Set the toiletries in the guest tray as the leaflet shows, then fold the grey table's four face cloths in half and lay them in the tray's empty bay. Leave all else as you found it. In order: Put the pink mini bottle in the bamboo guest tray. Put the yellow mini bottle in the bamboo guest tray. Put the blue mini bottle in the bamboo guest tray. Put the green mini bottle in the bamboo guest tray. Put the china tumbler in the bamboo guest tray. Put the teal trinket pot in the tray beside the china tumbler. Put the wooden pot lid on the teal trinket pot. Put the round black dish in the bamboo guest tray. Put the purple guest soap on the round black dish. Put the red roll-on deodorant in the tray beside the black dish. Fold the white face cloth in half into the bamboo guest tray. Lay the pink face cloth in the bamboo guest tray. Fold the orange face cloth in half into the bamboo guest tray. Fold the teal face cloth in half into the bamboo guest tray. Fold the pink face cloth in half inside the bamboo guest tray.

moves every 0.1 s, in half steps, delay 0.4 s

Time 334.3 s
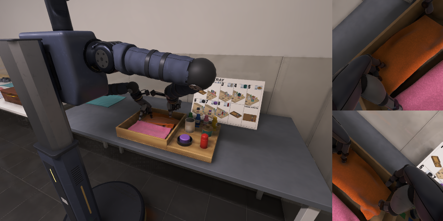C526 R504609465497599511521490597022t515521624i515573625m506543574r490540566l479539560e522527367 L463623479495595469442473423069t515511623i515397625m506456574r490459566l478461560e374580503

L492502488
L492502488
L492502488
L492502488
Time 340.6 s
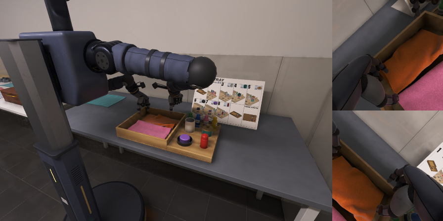C526 R506601469494600508521493598040t515509624i515585625m506543574r490540566l479539560e523527368 L461608481501598481441486420039t515490624i515417626m506456575r490460566l479461560e376576507

R500498502 L503486519511500494500
L502492511509500498500
L501496504504500499500
hold
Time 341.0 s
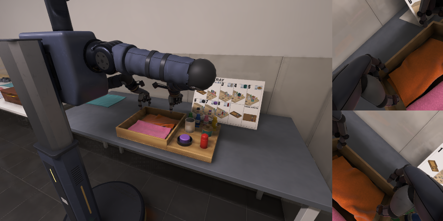C526 R505601469494600507521495598040t515509624i515585625m506543574r490540566l479539560e523528369 L463603487507600495441500420040t515491624i515416626m506456575r490460566l479461560e376574510

hold
hold
B501500504
B503500515
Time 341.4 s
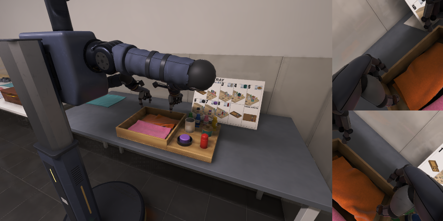C526 R505601470494600507521495598040t515509624i515585625m506543574r490540566l479539560e523528369 L463601489509600500441505420040t515491624i515416626m506456575r490460566l479461560e376573510

B505500531
R499502506 L497500504 B507500547
L497500506 B509501560
B511501568
R498498502 B512501571
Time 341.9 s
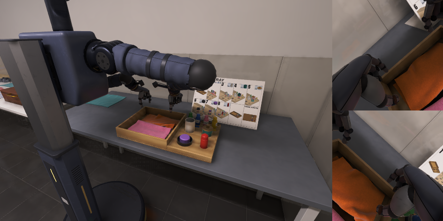C526 R504601473493600507518494598040t515509624i515585625m506543574r490540566l479539560e525528375 L461601491509600500443505418040t515491624i515416626m506456575r490460566l479461560e372573511

B512501570
B511501565
B509501556
B507500543
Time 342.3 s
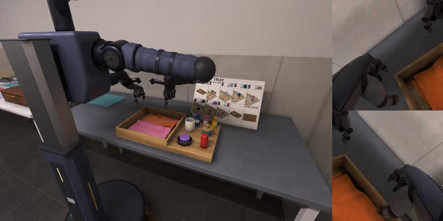C526 R491601500492600505498495600040t515509624i515585625m506543574r490540566l479539560e532529406 L445601509509600502461505408040t515491624i515416626m506456575r490460566l479461560e356573510

B505500528
R503500496 B502500512
R505500497 L503500496
hold
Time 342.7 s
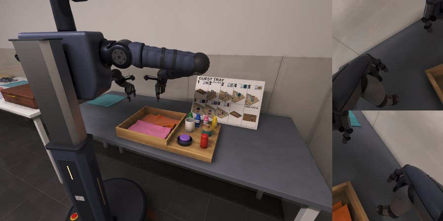C526 R478601519491600504482495598040t515509624i515585625m506543574r490540566l479539560e532529434 L431601520509600503476505403040t515491624i515416626m506456575r490460566l479461560e341573506

hold
R498500500
L500500502
hold
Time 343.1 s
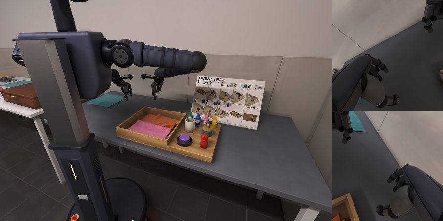C526 R475601522491600503479495598040t515509624i515585625m506543574r490540566l479539560e532529437 L428601522509600503479505402040t515491624i515416626m506456575r490460566l479461560e340573505

hold
hold
hold
hold
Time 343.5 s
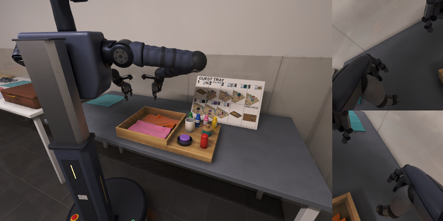C526 R475601522491600503479495598040t515509624i515585625m506543574r490540566l479539560e532528437 L428601522509600503479505402040t515491624i515416626m506456575r490460566l479461560e340573505

R491500504 L491500506
R480500511500502500500 L481502515500502500500
R466502518500504500500 L469502527500504500500
R455504526498506500500 L455504536498506500500
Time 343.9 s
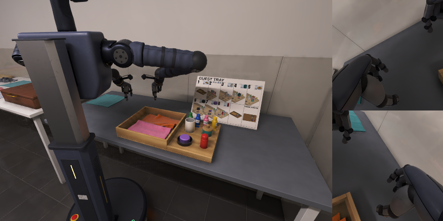C526 R475601522491600503479495598040t515509624i515585625m506543574r490540566l479539560e532528437 L428601522509600504479505402040t515491624i515416626m506456575r490460566l479461560e340573505

R439504536498508500500 L441504546498508500500
R427504544498510500500 L431504556498510500500e416476505
R418506546498512500500 L424506561498512500500e410470502
R414506547500512500500 L419506563498510500500e411470496
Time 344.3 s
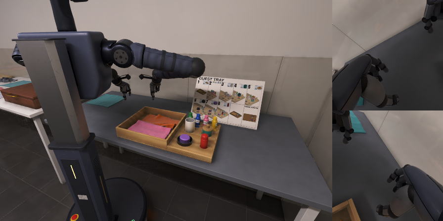C526 R468602525491600503482495598040t515509624i515585625m506543574r490540566l479539560e530540440 L422602527509600503477505403040t515491624i515416626m506456575r490460566l479461560e332572506

R414506547500512500500 L419506563498510500500e418470491
R416504548498510500500 L421504565498510500500e423468490
R416506548498510500500 L421506565498512500500e429466487
R414506547498512500500 L419506565498510500500e437466487
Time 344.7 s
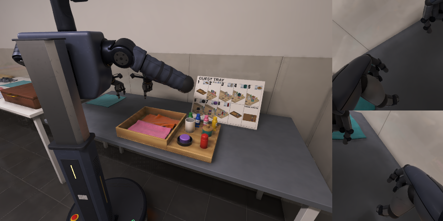C526 R452603535491600502490497599040t515509624i515585625m506543574r490540566l479539560e517563454 L406603539509600501469503405040t515491624i515416626m506456575r490460566l479461560e314567506

R414506547500512500500 L419506563500510500500e444466486
R414506547500510500500 L421506563500510500500
R416506548498510500500 L421506563498510500500
R416506546498512500500 L421506563498510500500
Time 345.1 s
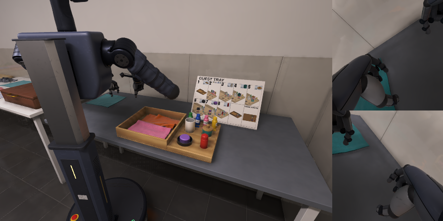C526 R434604545491600501498498600040t515509624i515585625m506543574r490540566l479539560e499576469 L389604553509600499462502408040t515491624i515416626m506456575r490460566l479461560e299559504

R421506544500512500500 L424508561498510500500
R425510541500510500500e425498543 L426508560500510500500
R434512539502508500500 L434512551500508500500
R441514534502506500500 L443514545500508500500
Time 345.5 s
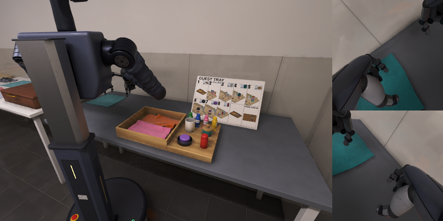C526 R413606556491600501507500600040t515509624i515585625m506543574r490540566l479539560e480580482 L370606568508600497454501411040t515491624i515416626m506456575r490460566l479461560e290553501

R446516531502506500500 L448516541502506500500
R446518531502506500500 L450518542502506500500
R446520531502506500500 L448522539502506500500
R446520531502506500500 L450522540502506500500
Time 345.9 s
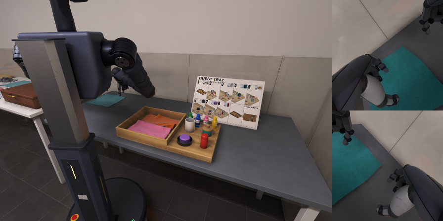C526 R401608564492600501512500599040t515509624i515585625m506543574r490540566l479539560e464580490 L358608578508600495449500414040t515491624i515416626m506456575r490460566l479461560e287550501

R450520528e448482519 L452522538500506500500
R457518525502504498500e458476521 L457518533
R468512519e472476521 L469512525502504500500
R478506510502502500500e483484515 L481508515
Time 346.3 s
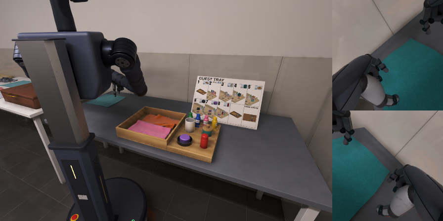C526 R389613570492600502517499599040t515509624i515585625m506543574r490540566l479539560e451578494 L347612586508600496445501417040t515491624i515416626m506456575r490460566l479461560e288550502

R491502504e493492507 L491504506
Re500498502
hold
hold
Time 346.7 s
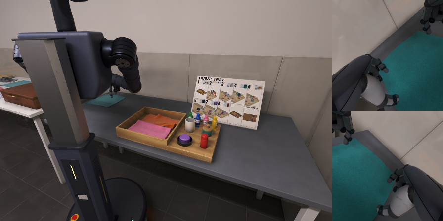C526 R381616575493600503519498598040t515509624i515585625m506543574r490540566l479539560e445573498 L340616592508600496442502418040t515491624i515416626m506456575r490460566l479461560e291551503

R502508502500504502500t500504500i500496500 L502508502500496500500t500496500i500504500
R501518504499506504500t500506500i500495500l500500499e502496502 L503518505498494498500i500503500m500500499
R503530505501508504500t500503500i500497500e505494507 L506528503497490495500t500491500i500509500m500500497r500499498l500500498
R509536508501512506500t500505500i500495500e507492507 L505534505497488495500t500499500i500502500m499500500r500499500l500501500
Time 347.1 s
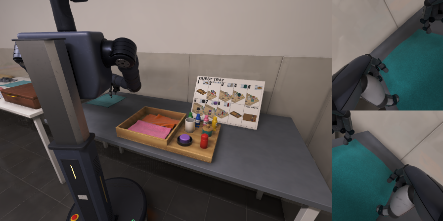C526 R381616575492600504519498598040t515509624i515585625m506543574r490540566l479539560e444573498 L339616592508600496442502418040t515491624i515416626m506456575r490460566l479461560e291551503

R507538505501510506500t500499500i499500500l501500500e505494507 L508536503497488495500t500493499i500508499m500500499r500500499l500500499
R505530505501508504500t500499500e504490509 L504532503499492496500t500502500i500497500m500500502r500500501l500500501
R502524500i500502500e503492507 L502526500500494498500m500500501
R502516500e501494504 L500518500
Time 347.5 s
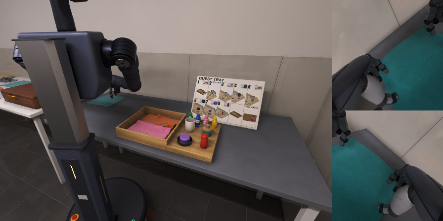C526 R382621576489599504525499597033t515514624i515580625m506543574r490540566l478539559e445572499 L340621593511599495448502415030t515485625i515423626m506456573r490459565l479461559e294554504

R500510500e502498502 L500510500
Re502498502 L502504500
L502500500
hold
